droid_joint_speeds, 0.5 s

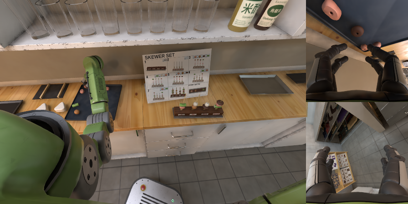R joints 47 -15 51 87 84 129 -15, 214 -614 101, -44 -61 -66, -1 74 -68, 126, tips 18 -74 147, 18 74 147, -18 74 147, -18 -74 147. L joints 34 31 14 73 126 107 87, 557 622 75, 19 54 -82, -94 33 0, 48, tips 18 32 147, 18 -32 147, -18 -31 146, -18 31 146. Torso joints 677. Base. Head 19 52. Camera 104 26 666, 58 20 -79, 33 -94 0

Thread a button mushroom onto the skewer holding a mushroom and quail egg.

[0.00, 0.00, 0.00, 0.00, 0.00, 0.00, 0.00, 0.00, 0.000, 0.000, 0.000, 0.000, 0.000, 0.000, 0.000, 0.000, 0.000, 0.000, 0.000, 0.000, 0.00, 0.00, -0.01, 0.00, 0.00, -0.02, 0.02, 0.62, 0.000, 0.000, 0.000, 0.000, 0.000, 0.000, 0.000, 0.000, 0.000, 0.000, 0.000, 0.000, 0.000, 0.000, 0.000, 0.000, 0.00, 0.00]
